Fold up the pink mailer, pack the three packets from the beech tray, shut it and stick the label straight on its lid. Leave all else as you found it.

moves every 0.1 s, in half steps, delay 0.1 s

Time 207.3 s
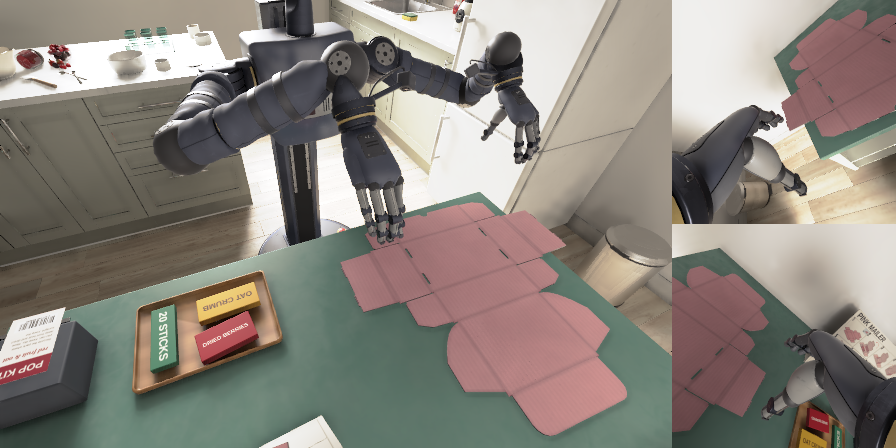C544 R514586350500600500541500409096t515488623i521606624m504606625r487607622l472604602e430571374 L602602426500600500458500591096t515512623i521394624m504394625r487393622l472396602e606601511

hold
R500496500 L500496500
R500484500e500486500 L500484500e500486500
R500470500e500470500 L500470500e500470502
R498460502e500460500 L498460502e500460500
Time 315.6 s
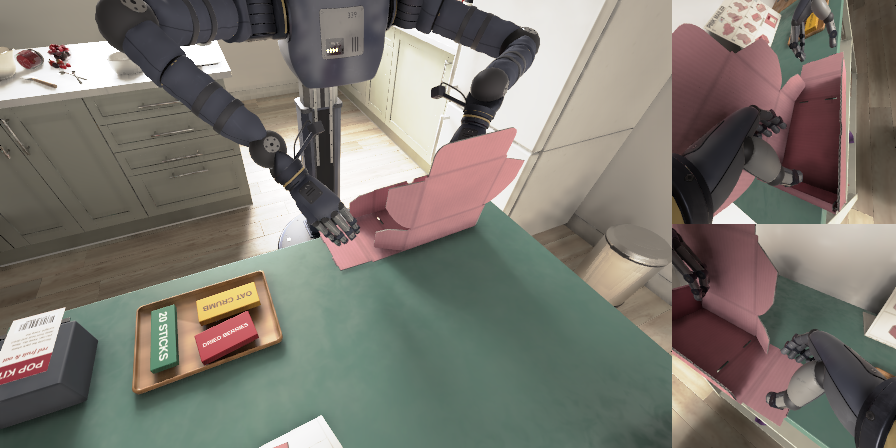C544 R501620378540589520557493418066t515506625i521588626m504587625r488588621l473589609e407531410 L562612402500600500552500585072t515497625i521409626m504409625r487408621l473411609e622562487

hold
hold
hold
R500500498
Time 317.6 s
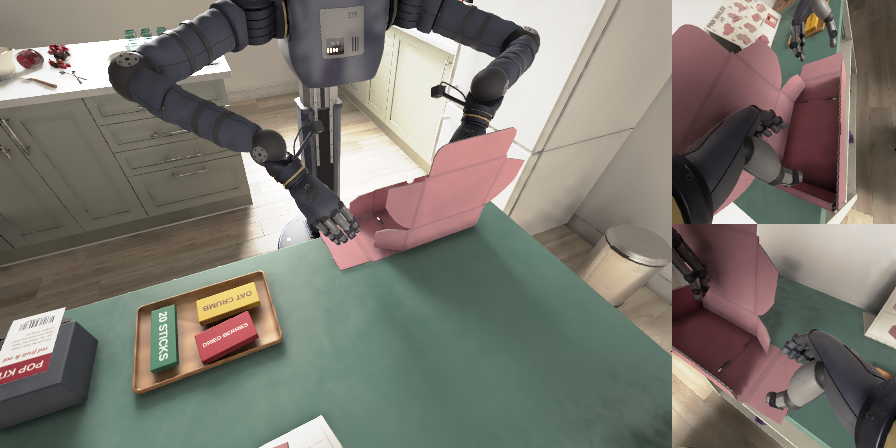C544 R500620379540590520557494418066t515506625i521588626m504587625r488588621l473589609e396557418 L562611402500600500552500585072t515497625i521409626m504409625r487408621l473411609e622562488

Re497546518
Re499548518
Re500550520
Re504550520
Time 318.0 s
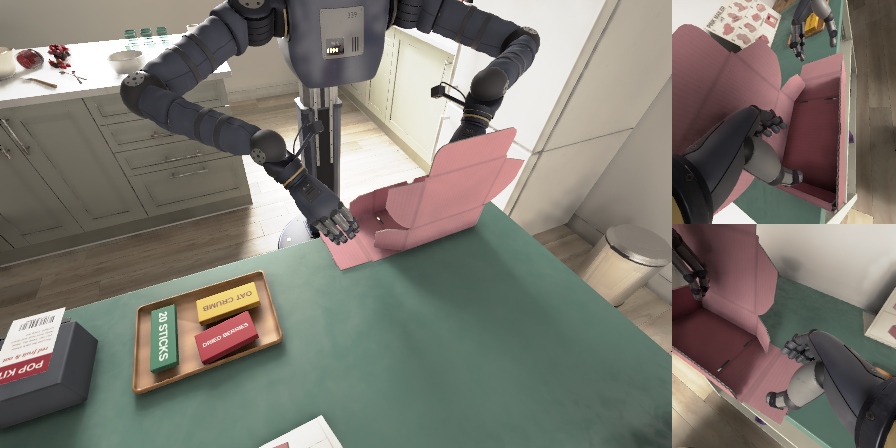C544 R500620379540590520557493418066t515506625i521588626m504587625r488588621l473589609e395567422 L562611402500600500552500585072t515497625i521409626m504409625r487408621l473411609e622562488

Re506552523
Re510552523
hold
hold
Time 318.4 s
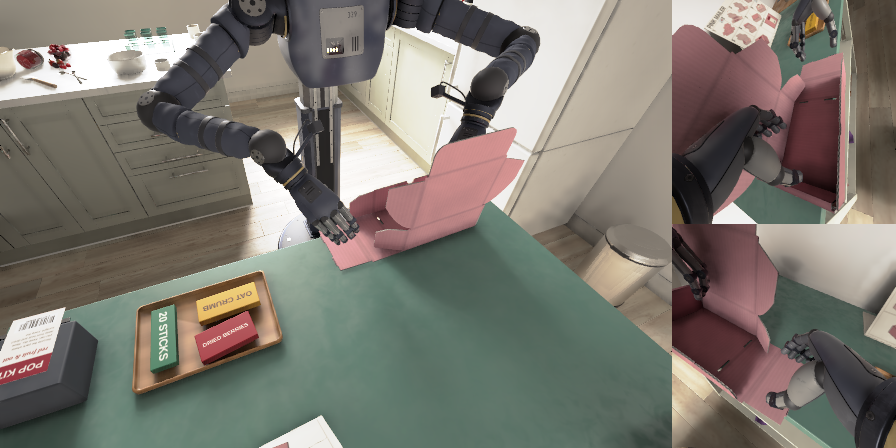C544 R500620379540589520557494418066t515506625i521588626m504587625r488588621l473589609e396578427 L562611402500600500552500585072t515497625i521409626m504409625r487408621l473411609e622561488

hold
hold
R512514475498498502500t500498500i500501500m500502500r500502500l499503499e519518485 L494532500498510500500
R526528452 L490566499498518500500
R540528455498498502500i500501500 L494586498502516500500
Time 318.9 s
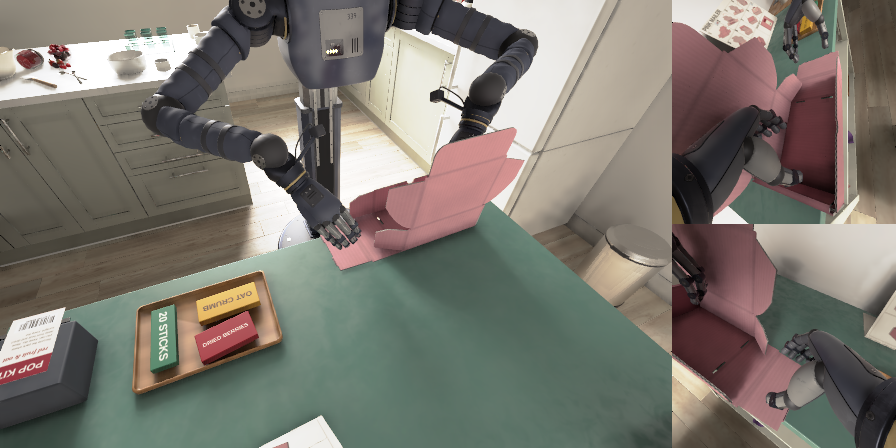C544 R502622375539590520558493419068t515505625i521588626m504588625r488589621l473590609e398581426 L561616403500600499556501583073t515497625i521409626m504409625r487408621l473411609e622563487

R546518472496500500500 L498586496500512500500
R550512498494500500500 L498568502
R549508516492500499500 L500540504
R529506514 L500530502
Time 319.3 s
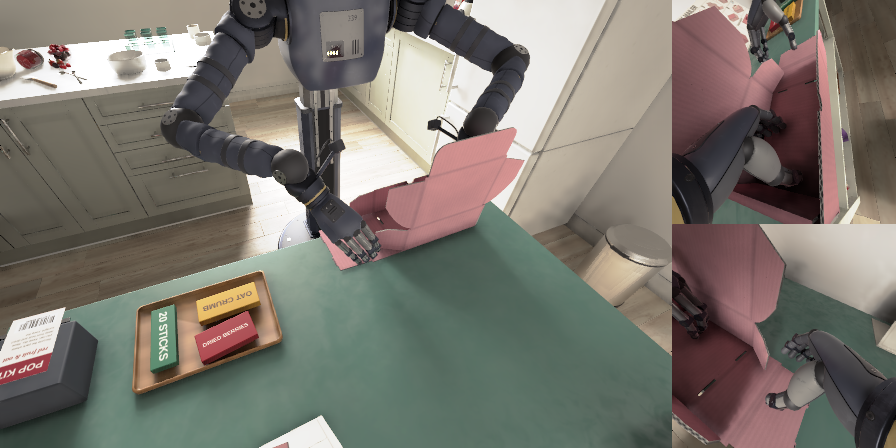C544 R513626371539591517558491419069t515505625i521589626m504589625r488589621l472590609e408586422 L561633402500600499562501578073t515497625i521409626m504409625r487408621l473411609e619572487

R509504511498502500500 L500532500
R508508529492502501500 L502534502t500494500i500502500m500501500
R516516553486502503500 Lt500488500i500505500m500502500
R531518561486502501500 L506534506t501486500
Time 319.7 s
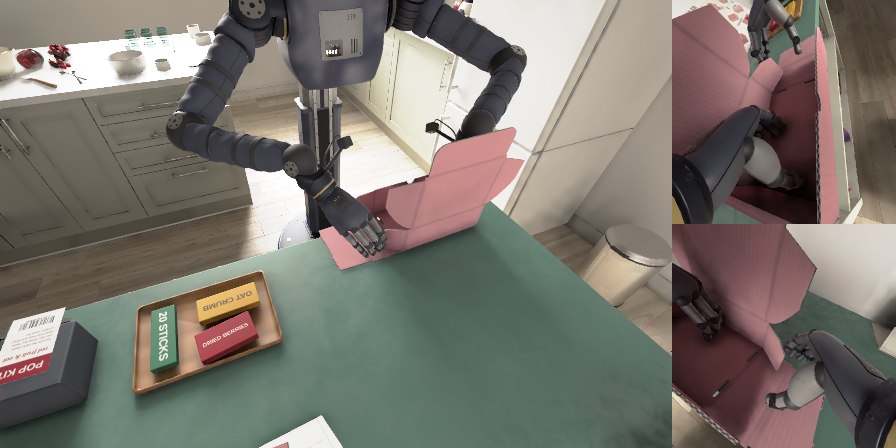C544 R516627377538592512557486419069t515505625i521589626m504589625r488589621l472590609e410589423 L560633401500600498562501579075t515501624i521410625m504411625r487408621l473411609e618573486

R546514554488500499500 Lt501488501i500504500m500501500
R557510543490502497500 Lt500490501i500503501m500500501
R566508529492506495500 Lt500492501
R573502512494508496500 Lt500493501i500502500
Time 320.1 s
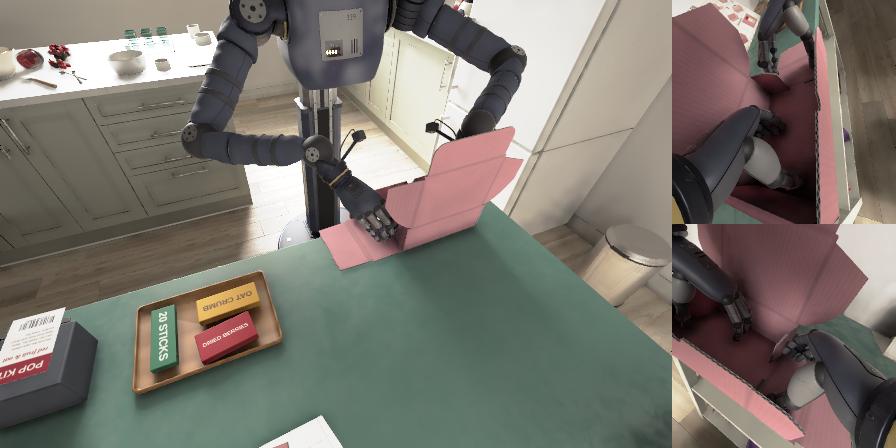C544 R525630388540592502555478420069t515505625i520589625m504589625r488589621l472590609e414598429 L560633401500600498562501579075t515500624i521410626m504411625r487408621l473411609e618573486

R568492499496508498500 Lt500494501i500501500
R540468499502504498500i501501500e539500485 Lm500499500
R512444503510500499500e508478475
R496434506514498499500e498472472 Lt500495501
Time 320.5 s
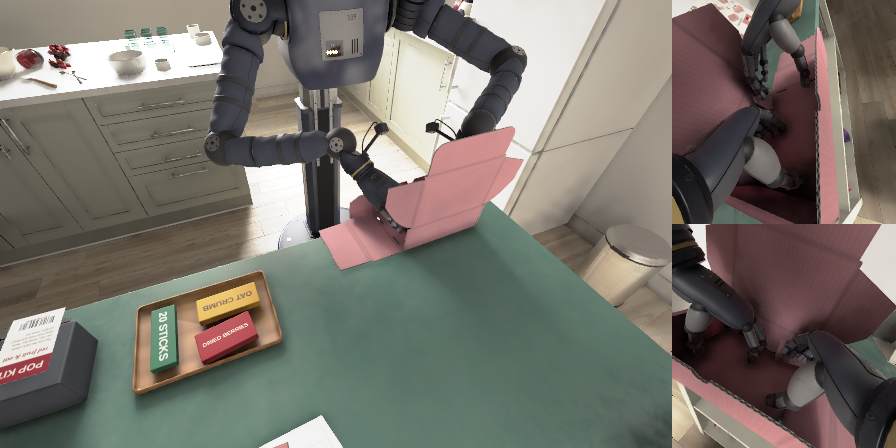C544 R536625390542591500551476417069t515505625i521589626m504588625r488589621l472590609e426604429 L560633401500600498562501579075t515500624i521410626m504411625r487408621l473411609e618573486

R489436507516498499500e492472473 Lt500494501
R465456507514496503500
R435474507509492509500 Lt501492500i500502500
R421484510507490511500 Lt500491500m500500501
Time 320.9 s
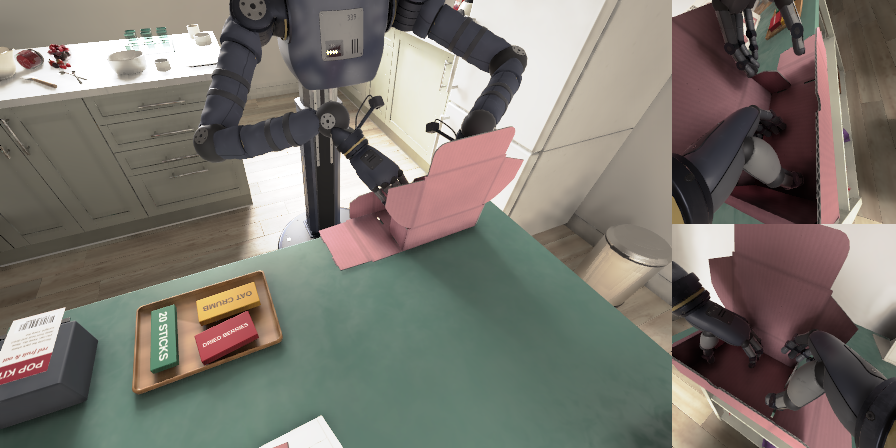C544 R530612393541591510553485417069t515504625i521589626m504589625r488590621l472590609e423597424 L560633401500600499562501579075t515500624i521410626m504411625r487408621l473411609e618573486

R423490508507492509500 Li500503500
R448520500506494506500 Lt500492501
R475550492 Lt500493501i500502501
R485566489 Lt500494501
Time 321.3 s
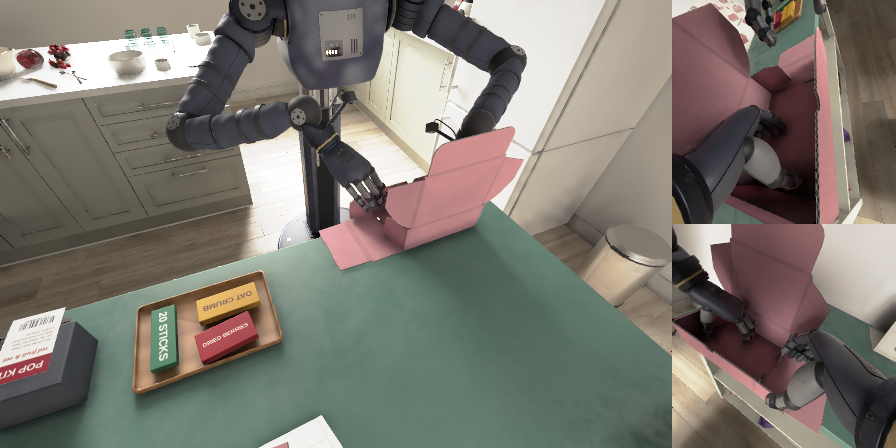C544 R515613395535592515558491419069t515504625i521589626m504589625r488590621l472590609e409591425 L560633401500600498562501579075t515500624i521410625m504410625r487408621l473411609e618573486

R487564489 Lt500495501i500501500m500499501
R493540491 Lm500499500
R498514494 Lt500493501
hold
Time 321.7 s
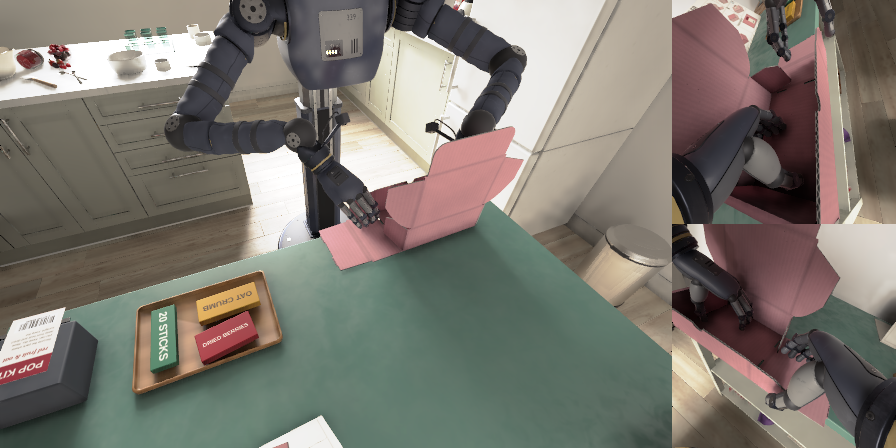C544 R513624394535592515558491419069t515504625i521589626m504589625r488590621l472590609e405593430 L560633401500600498562501579075t515501624i521410625m504411625r487408621l473411609e618573486

Lt500494500
hold
hold
R504502494 Lt500495501i500501500
R505504492 Lt500496501
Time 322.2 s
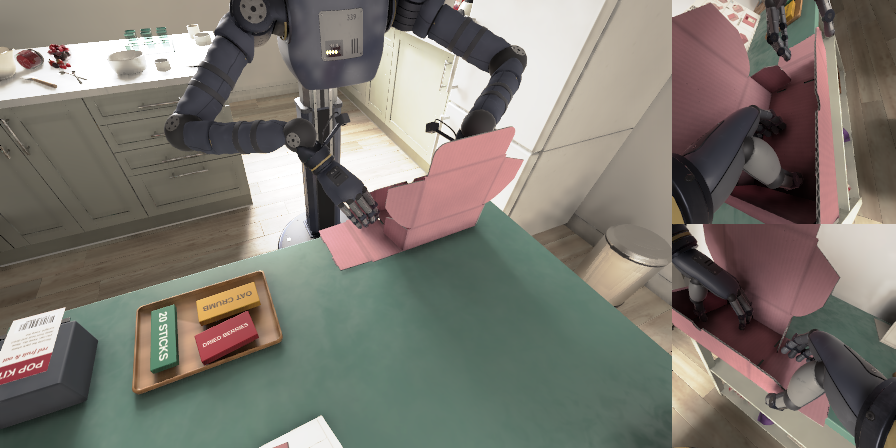C544 R513624394535592515558491419069t515504625i521589626m504589625r488590621l472590609e405593430 L560633401500600498562501579075t515500624i521410625m504410625r487408621l473410609e618573486

R505504492
Li500500501
hold
hold
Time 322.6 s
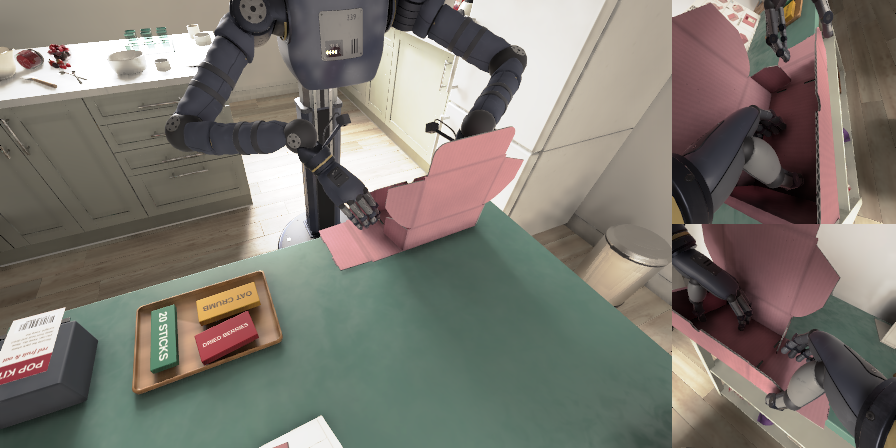C544 R513624393535592515558491419069t515504625i521589626m504589625r488590621l472590609e406593429 L560633401500600498562501579075t515501624i521410626m504411625r487408621l473410609e618573486

R521508468504504502500 Lt500493501i500501500
R543514441508508505500 Lt501490501i500503500m500501501
R560518447510514507500 Lt501488501i500504500m500501500
R569518465510520507500t500502500
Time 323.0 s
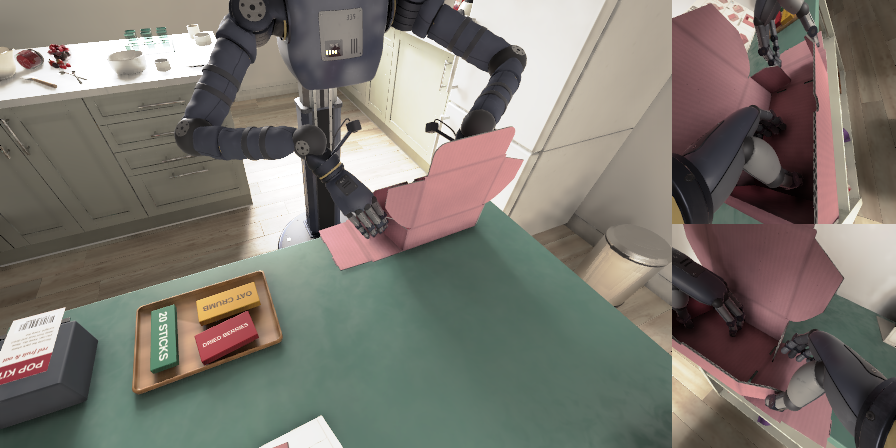C544 R519625386534593517555496416071t515502624i521589626m504589625r488590621l472590609e412594426 L560633401500600498562501579075t514500624i521410626m504411625r487408621l473410609e618573486

R573514494506520504500e577520486 Lt501488500i500503500
R573508520502516500500t501503500e566520497 Lt501489500
R563502541500512500500i500501500 Lt501490500i500503500
R550492554498510500500 Lt500492501i500502501m500500501
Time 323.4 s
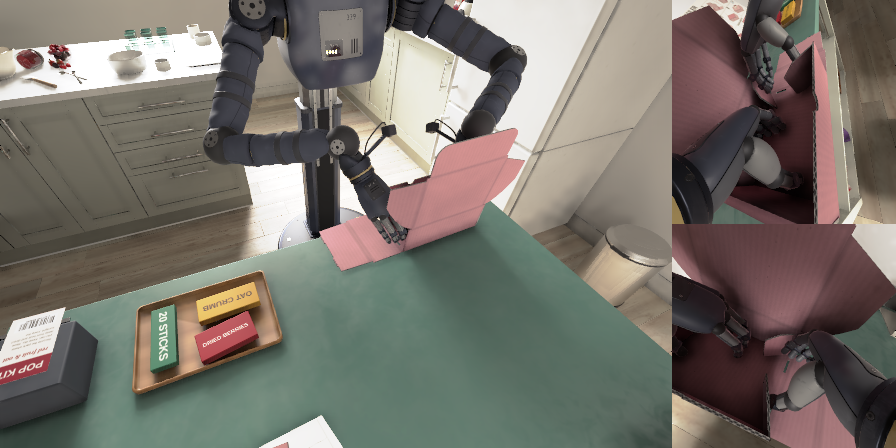C544 R533627387534593517543500410069t513505624i521588626m504589625r488590621l472590609e429599423 L560633401500600498562501579075t515500624i520410625m504410625r487408621l473410609e618573486

R525466542490506497500t503501500 Lt500493501
R502438520482502497500t502500500 Lt500494501i500501500
R489426509478500496500t502498500 Lt500495501
R483430507476500496500t500504500i500497500m500496500r500496500l500496500 Lt500493501
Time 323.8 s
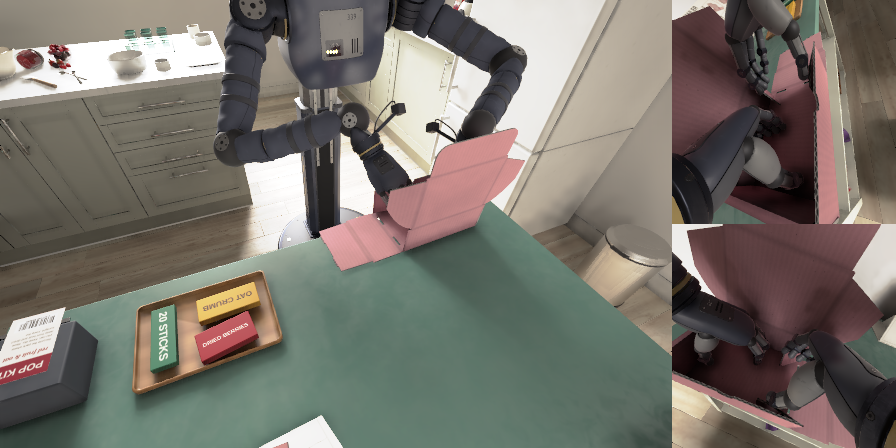C544 R537617395536593506540490409067t516507624i521589626m504589625r488590621l472590609e434601425 L560633401500600498562501579075t515500624i520410626m504410625r487408621l473410609e618573486

R458458505474504498500t499504500i500496500m500495500r500495500l500496500e456492503 Lt500494500
R430488503472510500500i500496500m500495500r500495500l500497500e426498520
R413502503470510502500i501500500m500499500l499501499e413500535
R413506503470510502500t500513499i500494500m500497500l499502498e411496541 Lt500495501
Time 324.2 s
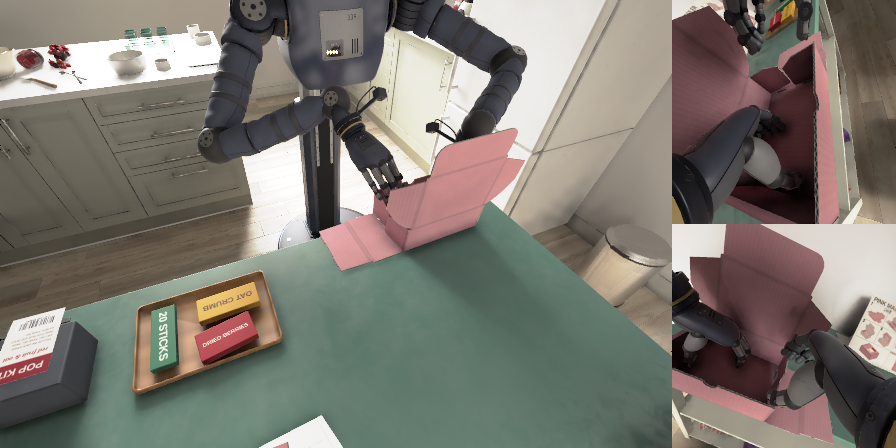C544 R525609396537591484535470411059t515510624i521585626m504584625r488584621l473583611e424600426 L560633401500600498562501579075t515500624i520410625m504410625r487408621l473410609e618573486

R417512504470512502500t500501500i500498500m500499500l499505498 Lt500496501m500500501
R421522506470512502500t500497500l500502499
R427542510472512504500i500501500 Li501500500
R431560515474514504500l500499500
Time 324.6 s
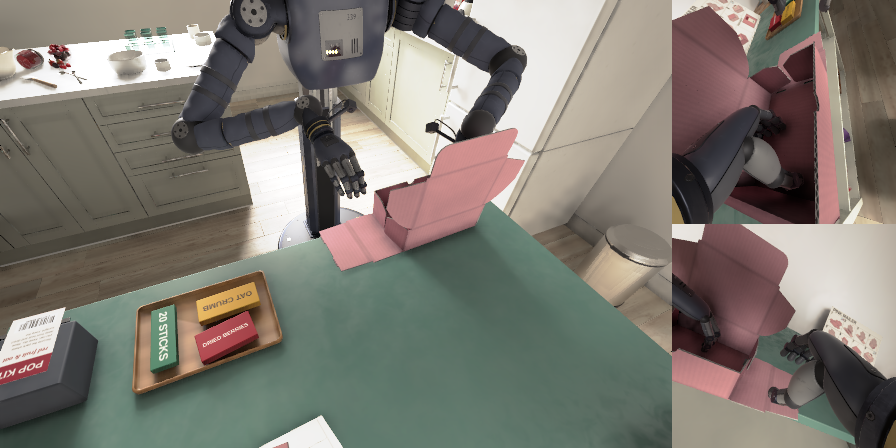C544 R506612397534585460528450418055t515512624i521583626m504583625r488584621l473586609e405599437 L560633401500600498562501579075t515501624i520410625m504411625r487408621l473409609e618573486

R434568517474516502500e449500566
R438570517472516504500e459502561
R453572514470514504500e480512555
R469576512470512504500e500524548
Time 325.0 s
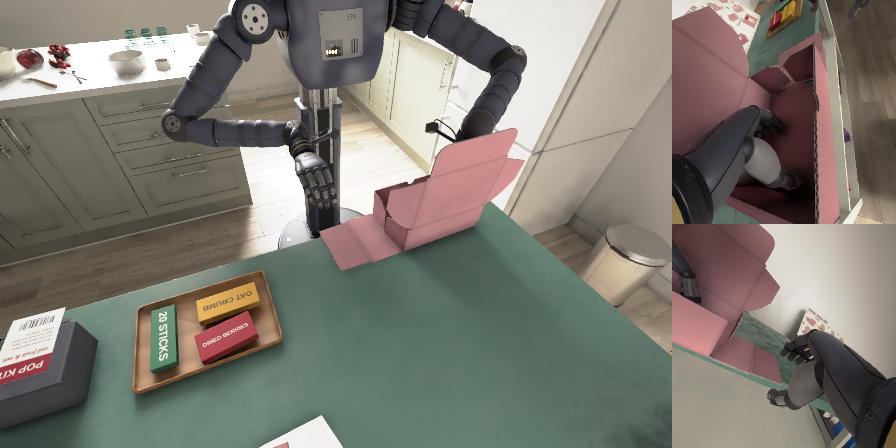C544 R491626401527575439520434428057t515511624i521583626m504583625r488584621l473585609e393599451 L560633401500600498562501579075t515501624i521410625m504411625r487408621l473409609e618573486

R481580509470510502500e517534541
R490586505468508499500e532540533
R498592498468506497500e544544522
R507590489472502494500
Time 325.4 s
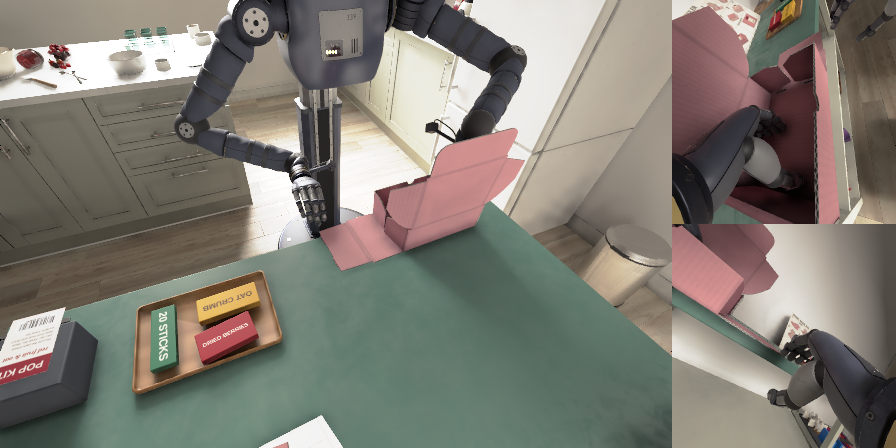C544 R486643403522557421515418445057t515511624i521583626m504583625r488584621l473585609e395606460 L560633401500600498562501579075t515501624i521410625m504411625r487408621l473409609e618573486

R519556461484500495500
R527520438
R520504453
R507502483502500502500
